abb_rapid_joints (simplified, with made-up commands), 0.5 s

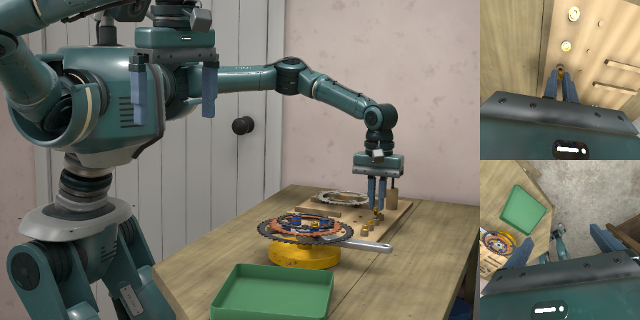R joints 146 57 -128 83 -64 106 -138, 436 -400 1206, 0 1 -100, -39 -92 0, 110. L joints 96 44 -111 71 99 -75 -64, 558 322 913, 0 0 -100, -100 0 0, 11. Torso joints 405. Base. Camera 945 -1261 1339, -42 89 -20, 90 43 1
T_ROB_R: MoveAbsJ [146.4,57.1,-127.8,83.0,-63.5,105.6,-137.5], v10, fine, tool0;
T_ROB_R: g_MoveTo 110.0;
T_ROB_L: MoveAbsJ [95.6,43.6,-111.2,71.2,99.5,-74.9,-64.3], v10, fine, tool0;
T_ROB_L: g_MoveTo 10.9;
Set_torso [405.4];
Set_base [0.0,0.0,0.0];

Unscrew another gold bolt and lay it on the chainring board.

T_ROB_L: MoveAbsJ [94.2,43.3,-111.2,70.8,99.0,-73.8,-64.4], v30, fine, tool0;
T_ROB_L: g_MoveTo 8.2;
